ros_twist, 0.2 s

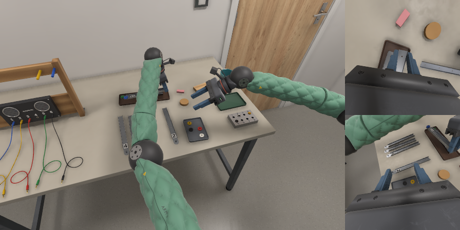R 805 35 180, 25 79 -56, 96 -28 2, 60. L 1076 85 68, -1 -24 -97, -100 5 0, 23. Camera 256 331 744, 65 -23 -72, -34 -94 -2

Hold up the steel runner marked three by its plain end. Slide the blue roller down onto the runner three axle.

right_twist: {linear: {x: 0.002, y: -0.001, z: 0.001}, angular: {x: 0.00, y: 0.00, z: 0.00}}
right_gripper: {position: 0.060}
left_twist: {linear: {x: 0.007, y: -0.006, z: -0.056}, angular: {x: 0.03, y: 0.01, z: -0.38}}
left_gripper: {position: 0.000}
